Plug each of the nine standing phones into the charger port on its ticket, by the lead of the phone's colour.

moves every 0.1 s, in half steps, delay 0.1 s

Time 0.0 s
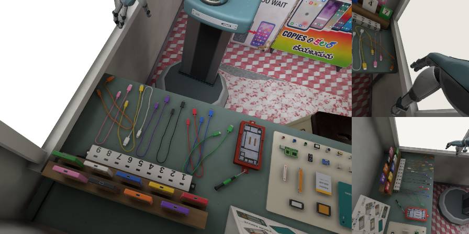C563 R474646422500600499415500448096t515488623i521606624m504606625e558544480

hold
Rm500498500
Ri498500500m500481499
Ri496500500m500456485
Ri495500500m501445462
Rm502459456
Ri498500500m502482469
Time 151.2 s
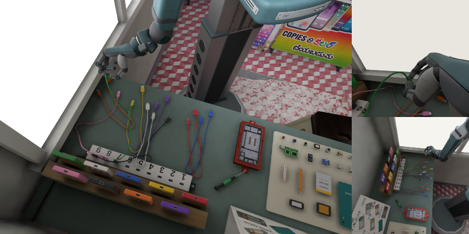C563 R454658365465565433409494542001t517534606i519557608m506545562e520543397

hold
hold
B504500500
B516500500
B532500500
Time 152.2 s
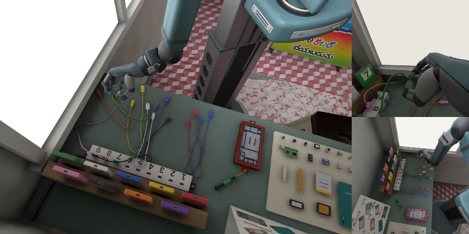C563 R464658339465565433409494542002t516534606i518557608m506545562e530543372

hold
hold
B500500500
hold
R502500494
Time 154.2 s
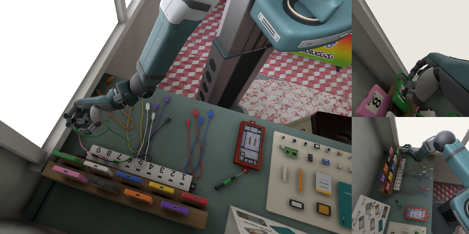C563 R440653313459541418411502546001t517534606i520557608m506545562e528558361

R492502488
R484502473498498499500
R476504461498496499500
R471504457t501507497i500492496
R470506455498496499500t501508496
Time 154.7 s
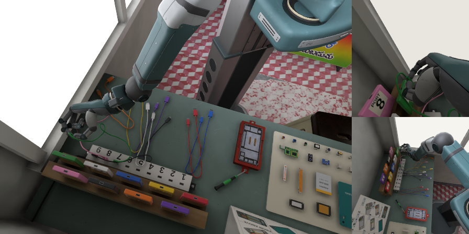C563 R436654306461540417410503544001t517534606i520557608m506545562e528563359

R473506458t501510495i501490494
R479510469500498500500t502512494i503488493
R489514482500498500500t502513493i503487492
R495512493t502509496i502490495
Rt502508497i502492496
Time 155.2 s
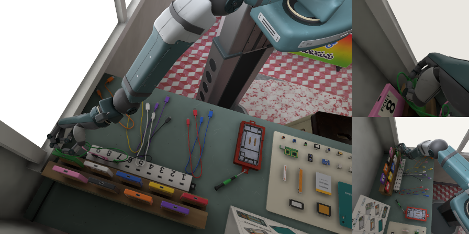C563 R431657298463540416409504542002t517534606i518557608m506545562e528571356

Rt501508497
hold
hold
hold
R500498500497500510500
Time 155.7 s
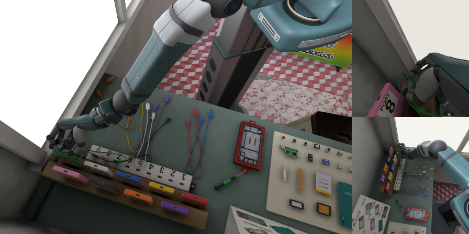C563 R430657298463540416409504542001t517534607i519557609m506545562e528571356

R500496500493500520500
R499496502492500525500t502508496i501491495
R499494502493500523500t501508496
R500496500495500515500
hold
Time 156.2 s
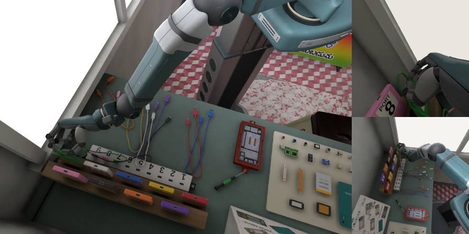C563 R430655298458529414409491541001t517534607i520556609m506545562e528577356

hold
R500502500
R501504498
hold
hold
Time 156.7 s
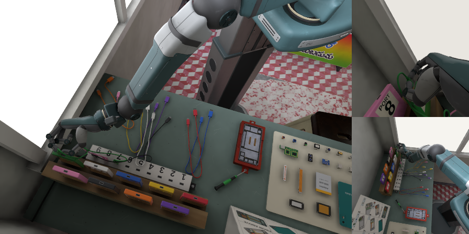C563 R430656298458528414410490541001t517534607i520557609m506545562e528578356

hold
R499504502
R499506502
R502506501
R502506501
R500504500
